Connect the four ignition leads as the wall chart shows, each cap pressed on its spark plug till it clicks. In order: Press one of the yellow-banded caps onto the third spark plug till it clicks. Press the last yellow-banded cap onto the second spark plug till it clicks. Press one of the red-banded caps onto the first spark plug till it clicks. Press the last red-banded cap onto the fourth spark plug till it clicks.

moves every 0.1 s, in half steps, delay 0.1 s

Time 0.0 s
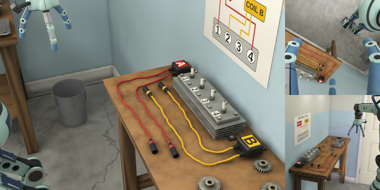C534 R425625514499600500462499592142t500418647i571541647m429541647e349565556

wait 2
B500497500
B501494500
B501492500
B501489500
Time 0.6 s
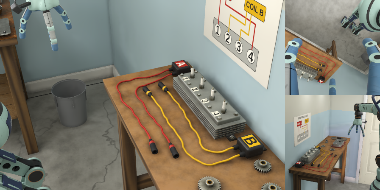C534 R425625513499600500462499592142t500418647i571541647m429541647e350565555

B501487500
B502484500
B502482500
B502479500
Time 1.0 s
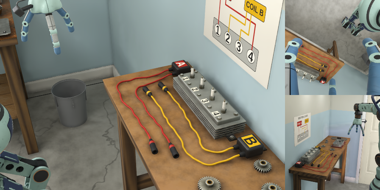C534 R428625507499600500462499592142t500418647i571541647m429541647e353565550

B503477500
B503475500
B503473500
B503471500
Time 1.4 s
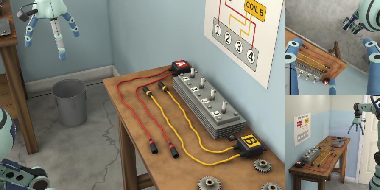C534 R433625498499600500462499592142t500418647i571541647m429541647e357565541

B504469500
B504467500
B504466500
B504464500
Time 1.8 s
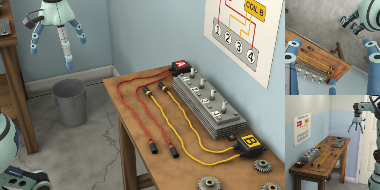C534 R440625486499600500462499592142t500418647i571541647m429541647e364565530

B504463500
B504462500
B504462500
B504461499
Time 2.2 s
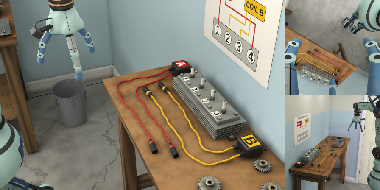C534 R448625472499600500462499592142t500418647i571541647m429541647e372565516

B504460499
B505460500
B505460500
B505460500
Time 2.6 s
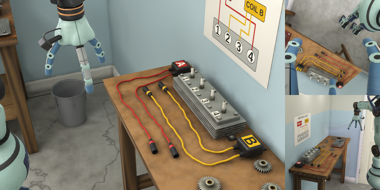C534 R457625457499600500462499592142t500418647i571541647m429541647e380565501

B504460500
B504461500
B504461500
B504462500
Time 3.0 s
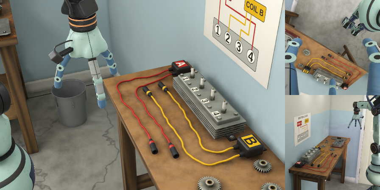C534 R465625441499600500462499592142t500418647i571541647m429541647e389565485

B504462500
B504463500
B504465500
B504466500
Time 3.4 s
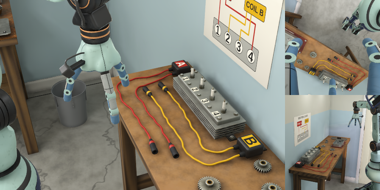C534 R473625427499600500462499592142t500418647i571541647m429541647e396565471

B504468500
B504470500
B503471500
B503474500
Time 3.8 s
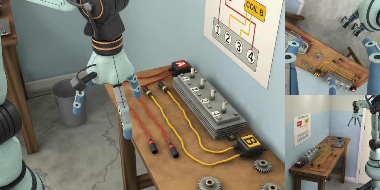C534 R480625415499600500462499592142t500418647i571541647m429541647e404565459

B503475500
B502478500
B502480500
B502483500
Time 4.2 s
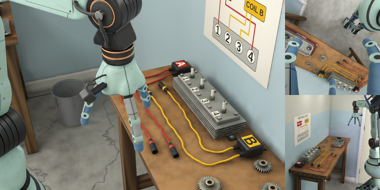C534 R485625406499600500462499592142t500418647i571541647m429541647e409565449

B502485500
B501487500
B501490500
B501493500
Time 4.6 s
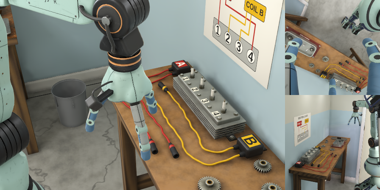C534 R488625401499600500462499592142t500418647i571541647m429541647e412565443

B501496500
hold
hold
hold
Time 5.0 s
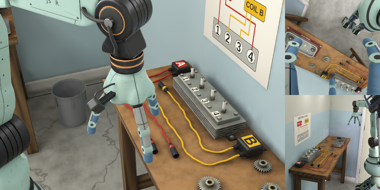C534 R489625399499600500462499592142t500418647i571541647m429541647e413565441

R499504524500496500500t500511500i491495500m509495500
R503510550500494500500t500512500i490494500m510494500
R502516577500490500500t500511500i490495500m510495500
R503520594500486500500t500507499i491495499m509495499
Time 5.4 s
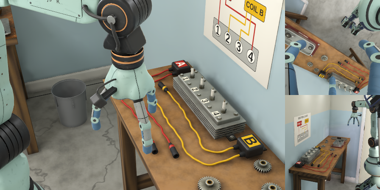C534 R489627407499600500459500591127t500429647i562536647m438536647e411565442

R503522602502486499500t500506500i491495500m509495500
R503522602502486499500t500505500i491494500m509494500
R504522604503484500500t500506500i490494500m510494500
R504522604503484500500t500507500i490494500m510494500
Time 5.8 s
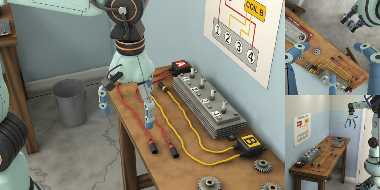C534 R489631429499600499449500586107t500436647i552530647m448530647e404564441

R504524604503486500500t500508500i490494500m510495500
R504524604502484499500t500508500i490494500m510494500
R504526604502484499500t500508500i490494500m510494500
R503526602503484500500t500508500i490494500m510494500
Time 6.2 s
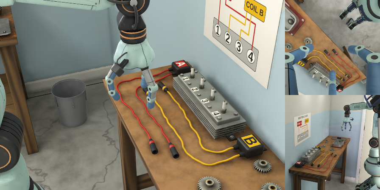C534 R490636451500600499439501579083t500445647i540523647m460523647e405564437

R504526601503484500500t500509500i489494500m511494500
R504528604503482500500t500511500i491495500m509495500
R504528604503482500500t500512500i495497500m505497500
R504528604503482500500t500512500i497498500m503498500
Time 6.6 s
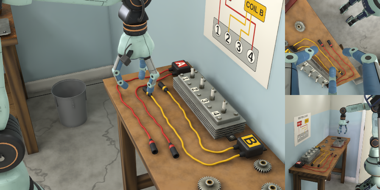C534 R491642473499600499430500571058t500456647i529517647m471517647e413565437

R504528601503480500500t500502499i498499499m502499499
R504532601503480500500t500511497i483491494m517490494
R506532603502480499500t500505500i499500500m501500500
R504532601500480500500t500514497i485492494m515492494
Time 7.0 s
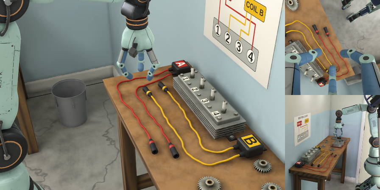C534 R492648494500600500420500560038t500467645i521512645m479512645e423567443

R503534600501478502500t500500501i508504502m492504502
R504536601503478500500
R504536601502476499500t500495502
R503538600502476499500i505503502
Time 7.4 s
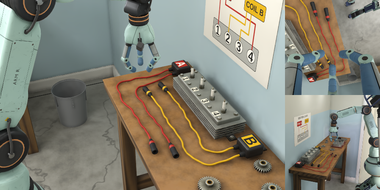C534 R493655516499600499411500546041t500470646i524514645m476514645e433572454

R503542597503474500500
R505542595503472500500
R505544595502472499500
R503546594502470499500
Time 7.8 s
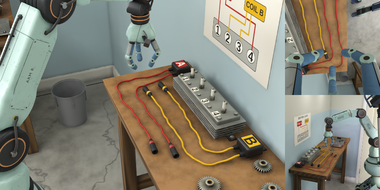C534 R494664537499600499404499528046t500469647i527516647m473515646e441580469

R502552592502466499500
R504556588502464499500
R503562584502460499500
R502568577502456499500
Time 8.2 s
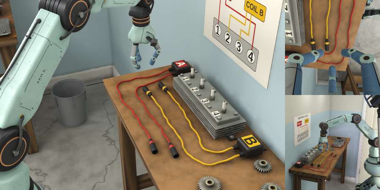C534 R495675557500600499400500502046t500469647i527516647m473515646e447593485

R502570561502454499500
R503570547503454500500
R502560527502462499500
R502544512500472500500
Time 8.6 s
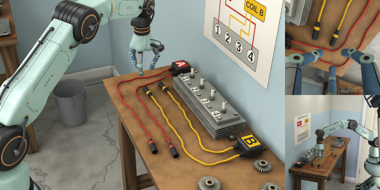C534 R495690569500600500405500469046t500469647i527516647m473515646e450607496

R500522503500484500500
R502508499
hold
R500500500
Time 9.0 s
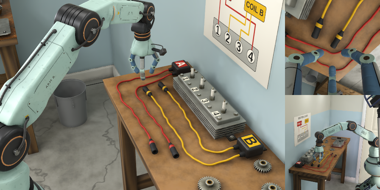C534 R495695570500600500409500459046t500469647i527516647m473515646e451611498

R500502500
R502508490
R504516481
R506526474
R507536471
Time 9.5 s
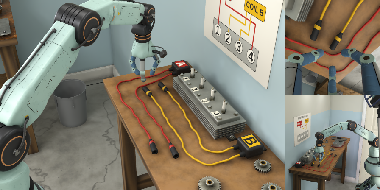C534 R495697568500600500408500460046t500469647i527516647m473515646e451610497

R505542472503500500500
R505546478
R504544486
R502538496t500505500i495497500m503499501
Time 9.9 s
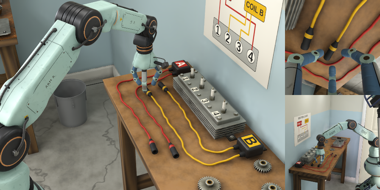C534 R497705562500600501408500460046t500469647i527516647m473515646e453608495

R500528500
R500518500t500505500i495497500m504498500
R499508498t500505500i495497500m505497500
Rt500504499i494497498m506497498
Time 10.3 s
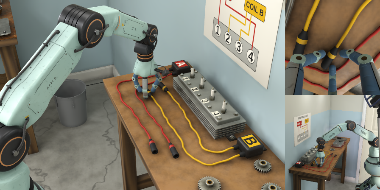C534 R497712562500600501408500460038t500473647i523513647m476514647e454611496

Rt500517492i478487488m522487488
Rt500525487i469482479m531482480
Rt500534479i463478467m537478468
R500500500t500539471i468477465m531477468
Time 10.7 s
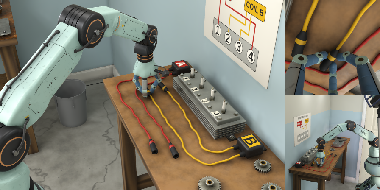C534 R497712561500600501408500460014t500479645i509508641m491509641e454611496

Rt500540469i472477470m526479473
Rt500541469i469478466m526478474
Rm525478474
Rm525477475
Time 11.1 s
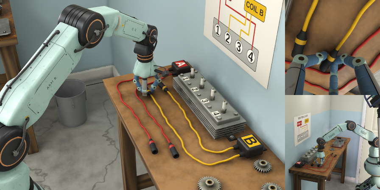C534 R497712561500600501408500460009t500480645i505507639m495507639e454611496

hold
R502496499499498498500
R503476497495496494500t501541468m525476474
R506454495492492488500
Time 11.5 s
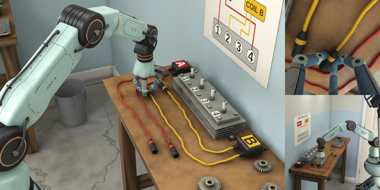C534 R497712561500600501409500459009t500480645i504508640m494507639e454611496

R517434486484484474500
R530426477475476461500t501541468m524475474
R542424470471472456500
R551428462470472455500t501540468m524474475
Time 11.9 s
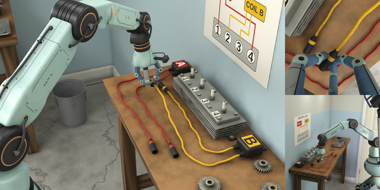C534 R501699558519598490415511448009t500480645i504507640m494507639e449605495

R561434454470474455500t501540469m523474476
R565440450471474456500
R568448450472474458500
R571452448472476458500t501540469i472477465m522474477
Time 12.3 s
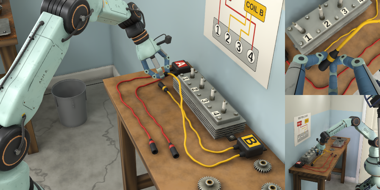C534 R514685548551583478433522429009t500480645i503507640m493506640e445598492

R575456447471474456500
R577464445471474456500t501540468i472477464m522474478
R577470448471474456500
R577476448470472455500t501540468m521474479
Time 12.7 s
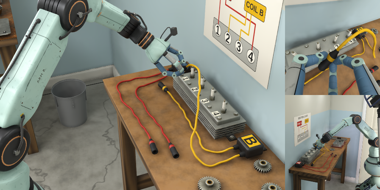C534 R531674537577559476455523414009t500479645i503507640m493506640e445594487

R572486455468472453500t501540468i472477463m520474480
R564494461468472453500t501540468
R552504475472474458500t501541468i472476463m519474481
R540512485476476463500t501541468
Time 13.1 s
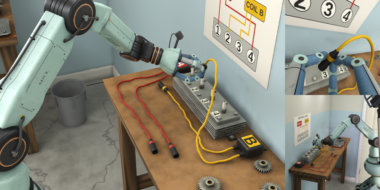C534 R547670527596525484481513403009t500479645i503507640m493506640e451596484

R526516494480480470500t501541467m518474482
R514512498486486478500t501541467i472476462
R506506500492492488500t501541468m518475483
Rt501541468
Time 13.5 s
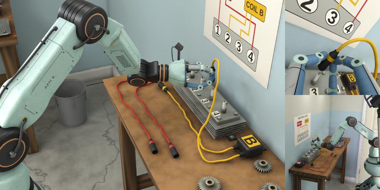C534 R553672526600502497497501400009t500479645i502507640m492506640e458602486

Rt501541467i473475461
Rt501541467
R502500499t501541468m518476484
Rt501541467i473475460
R502500499t501541467m517476484
R503500497t501541468
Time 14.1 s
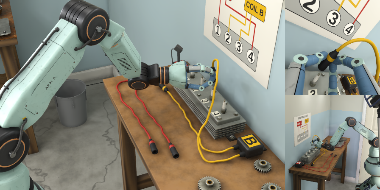C534 R553672526600500498498500400009t500479645i502507640m492506640e458603486

Rt501541467m517477485
Rt501541467i473474459
Rt501541467
Rt501541467
R500502500496500501500t501541467i473474458m517478486
R502506499491500505500t501541467
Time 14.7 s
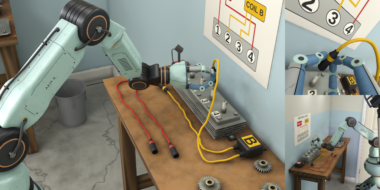C534 R554672526600500498498500400009t500479645i502507640m492506640e458603485

R503510500486500509500t501541467i473473458
R506512500483500511500t501541467i473473457
R506516500486500509500t501541467
R503520500493500504500t501541467m516479487
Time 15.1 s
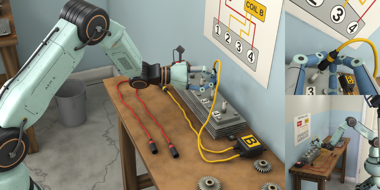C534 R554674526600506498498490400009t500479645i503507640m492506640e458603485

R502522499t501541467
R500522500498500501500t501541467
R500522500t502541467
R500522500t502541467
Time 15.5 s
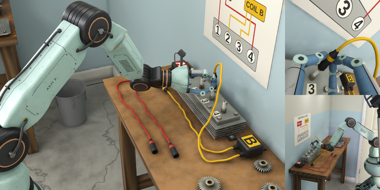C534 R555679525600507498499487401009t500479645i503507640m492506640e460605486

R500522500t502541467
R500522500t502541467
R500524500t502541466
R502530499t502541466
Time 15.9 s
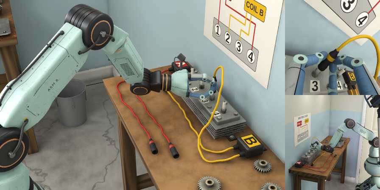C534 R555682526600507498498487401009t500479645i503507640m493506640e461608487

R502528499t502541466
R500536500t502541466
R503540500t500540471i471479465m532480466
R503538500
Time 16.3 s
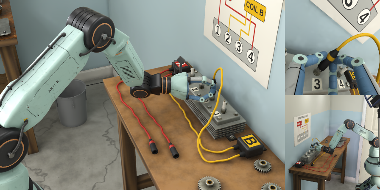C534 R555685525600506498498488401009t500479645i503506640m493505640e462610489

R502532499
hold
hold
hold
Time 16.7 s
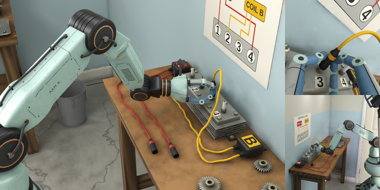C534 R555687526600506498498488401009t500479645i505508640m496506639e462612489

R503516497
R502506499t500538474i470478468m527480471
R502498499t500534479i475481476m523483478
R503492497t500524487i482486485m516488486
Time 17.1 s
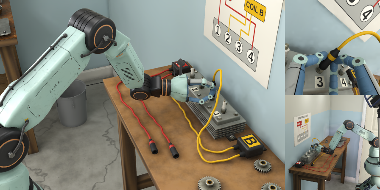C534 R555687526600507497498488401009t500479645i505507640m495506639e462611489

R503486497t500509496i493495496m507496496
R502480496t500499500i501500500m501500500
R503472495t500498499i503501500m499501500
R502472496t500497499i504502500m499502499
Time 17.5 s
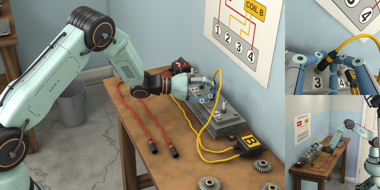C534 R555685525600508498499487401013t500476646i505508641m493507641e461609488

R499486498t500492500i513506503m488507503
R499496498t500491501i516507505m485507505
Rt500492501i515506505m485506506
Rt500500501i510503503m489504504
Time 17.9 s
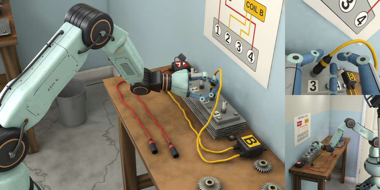C534 R555682525600508497499487401035t500467646i518513644m482512643e461607487

Ri506502502
hold
R498502501m498501500
R497502503
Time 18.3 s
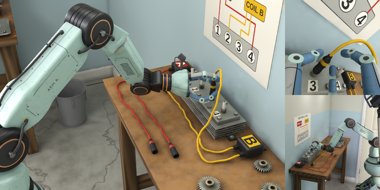C534 R555682525600508498499487401045t500469647i526515647m475515646e461607487

Ri501500500m499500500
hold
hold
R479494502501502502500t500488500i511506500m489506500
R454488507505504506500t500482500i516509500m484509500
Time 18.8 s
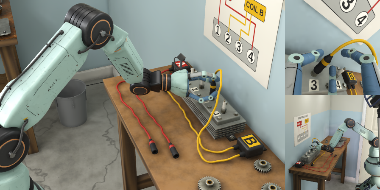C534 R555682525600508498499487401046t500469647i527516647m474515646e460607487

R430480517513512515500t500484500i514508500
R417478528520522527500
R413480542529530538500
R419484553535534544500
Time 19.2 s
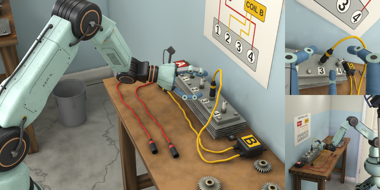C534 R541679528598519490491495401079t500452647i541524647m459524646e451599488

R422490563538536549500
R429498571540536550500
R437504577538536551500
R444512579540536553500
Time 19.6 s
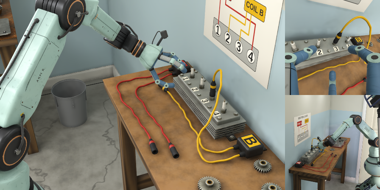C534 R524678540581554477464514408081t500451647i542524647m458524646e443595490

R451524575541538552500
R458532572541538552500
R470542564540538553500
R478550555540538553500
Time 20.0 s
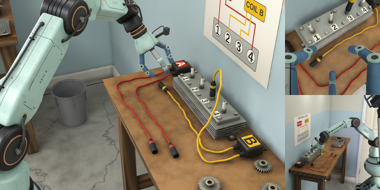C534 R512683557547586480434519428081t500451647i542524647m458524646e445602496

R487558540538536549500
R495560525533532543500
R499552511523520528500
R501544504512510514500
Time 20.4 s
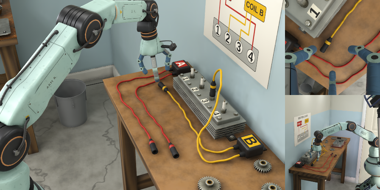C534 R507695567511599497413509452081t500451647i542524647m458524646e453613498

R500526500
R502510499
hold
hold
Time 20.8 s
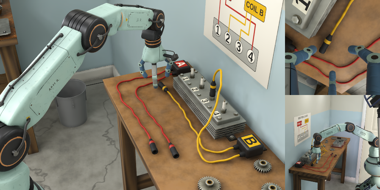C534 R507700568505600502410506456081t500451647i542524647m458524646e456615498

hold
hold
R510504502t500512500i490494500m510494501
R517510504501500502500
R518524506t500512500i490494500m510494500
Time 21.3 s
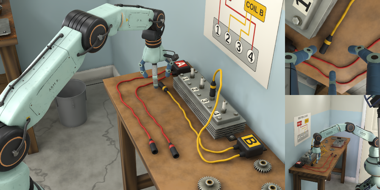C534 R507701568505600502410506456078t500453647i541524647m459524646e456616498

R515534506t500504500i497498500m504498500
R508538504t500513496i484491495m516491495
R503534503t500505500i496497500m504498500
R500528500t500502500i497499500m503499500
